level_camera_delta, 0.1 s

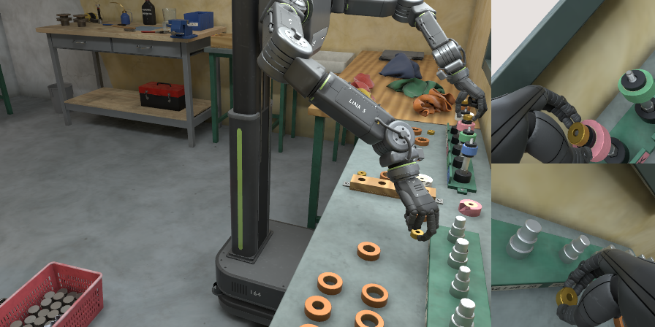R 362 504 715, 0 100 0, 42 0 -91, 19, tips 13 25 104, 20 56 105, 5 56 105, -8 33 50, -18 33 45. L 699 421 1221, 0 100 -1, -82 0 57, 31, tips 13 -17 104, 20 -61 105, 6 -61 105, -8 -34 55, -18 -33 50. Base. Camera 563, 0 43 90, 100 0 0

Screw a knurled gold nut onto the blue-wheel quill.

R528474535500474500485t501515495i499492498m500492497r500500499l500500500 Lt500500500i500500500m500501500r500500499l500500500 B500500500
